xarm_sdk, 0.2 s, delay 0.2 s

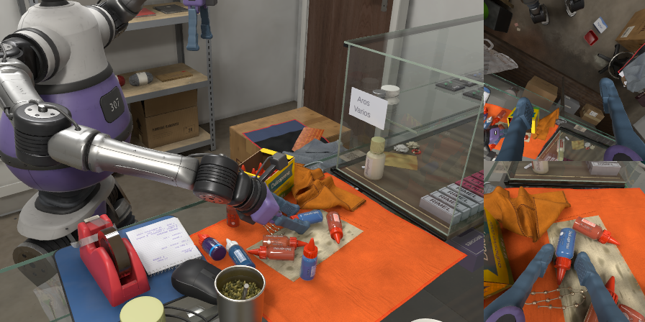R 738 -379 24, 62 47 -63, 51 -85 -13, 34. L 444 -24 272, 0 0 -100, 0 100 0, 100. Camera 806 -1128 564, -20 85 -48, 97 22 -1
right.set_servo_cartesian([737.9, -379.3, 23.7, -167.9, -50.0, 21.8])
right.set_gripper_position(285)
left.set_servo_cartesian([444.3, -23.7, 272.5, -180.0, 0.0, -180.0])
left.set_gripper_position(850)

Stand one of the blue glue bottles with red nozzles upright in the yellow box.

right.set_servo_cartesian([738.0, -379.3, 22.9, -167.7, -50.1, 21.7])
right.set_gripper_position(124)
left.set_servo_cartesian([444.5, -23.9, 272.5, -180.0, 0.0, -180.0])
